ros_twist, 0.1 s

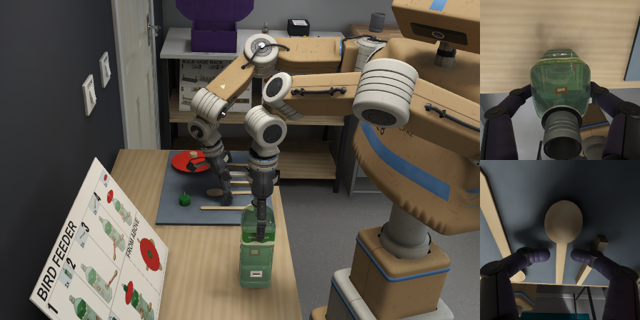R 401 -297 16, -32 4 -95, -18 -98 2, 25, tips 0 -20 130, 0 21 132. L 432 41 160, 0 -1 -100, -25 -97 1, 67, tips 0 43 146, 0 -40 147. Base. Camera 734 849 812, -26 -83 -50, -96 28 3

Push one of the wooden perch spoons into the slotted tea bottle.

right_twist: {linear: {x: 0.004, y: 0.018, z: -0.004}, angular: {x: 0.00, y: 0.00, z: 0.00}}
right_gripper: {position: 0.023}
right_thumb: {thumb_x: 0.000, thumb_y: 0.000, thumb_z: 0.000}
right_index: {index_x: 0.000, index_y: 0.000, index_z: 0.000}
left_twist: {linear: {x: 0.000, y: 0.000, z: 0.000}, angular: {x: 0.00, y: 0.00, z: 0.00}}
left_gripper: {position: 0.052}
left_thumb: {thumb_x: 0.000, thumb_y: 0.000, thumb_z: 0.000}
left_index: {index_x: 0.000, index_y: 0.000, index_z: 0.000}
cmd_vel: {linear: {x: 0.000, y: 0.000}, angular: {z: 0.00}}
